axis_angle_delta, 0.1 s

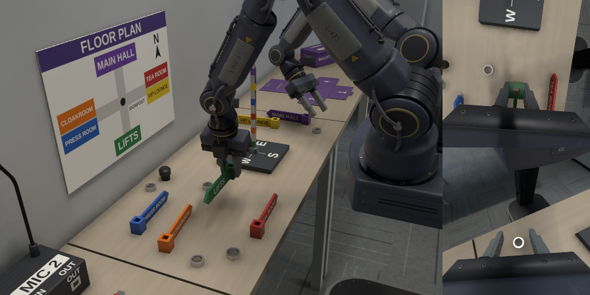R 346 -296 829, -66 24 -71, 35 94 0, 52. L 436 188 837, 1 -26 -97, -100 -4 0, 25. Base. Camera 17 1063 1381, 41 -80 -44, -90 -44 -4

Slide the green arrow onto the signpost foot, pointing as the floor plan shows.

right position: 0.0 0.0 0.0
left position: 0.1 -0.3 4.6; rotation: 0.00 0.00 -1.00 12.5; gripper: 0.0
base: 0.0 0.0 0.0
